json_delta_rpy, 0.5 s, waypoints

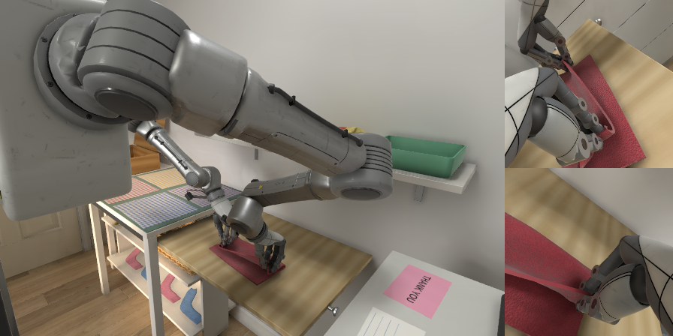R 520 -80 764, 1 0 -100, 100 -7 1, 0, tips 17 44 134, 26 55 136, 9 54 136, -11 51 132. L 521 109 765, 6 0 -100, 3 100 0, 0, tips 16 -36 134, 25 -51 135, 9 -54 137, -12 -52 132. Base. Camera -69 -563 1299, 70 66 -29, 69 -72 2

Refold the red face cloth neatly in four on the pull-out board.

{"right": {"position": {"x": -7.4, "y": 0.8, "z": -6.6}, "rotation": {"roll": 0.0, "pitch": 1.2, "yaw": 0.0}, "thumb": {"thumb_x": 4.0, "thumb_y": 34.0, "thumb_z": -17.5}, "index": {"index_x": -5.7, "index_y": -19.5, "index_z": -9.8}, "middle": {"middle_x": -3.3, "middle_y": -9.8, "middle_z": -6.2}, "ring": {"ring_x": 0.0, "ring_y": 3.0, "ring_z": 0.0}}, "left": {"position": {"x": -6.6, "y": -0.8, "z": -9.0}, "rotation": {"roll": -0.3, "pitch": 1.9, "yaw": -1.0}, "thumb": {"thumb_x": 4.0, "thumb_y": -34.0, "thumb_z": -15.0}, "index": {"index_x": -5.3, "index_y": 16.8, "index_z": -8.5}, "middle": {"middle_x": -3.7, "middle_y": 10.8, "middle_z": -6.7}, "ring": {"ring_x": 0.0, "ring_y": -2.5, "ring_z": 0.0}}}
